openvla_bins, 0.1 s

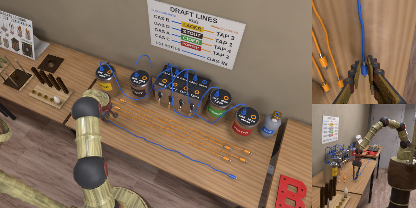R -316 93 1631, -11 43 90, -50 76 -42, 17. Base. Camera 2242, -6 -53 -85

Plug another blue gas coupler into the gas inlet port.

137 117 111 128 130 127 0 128 128 128
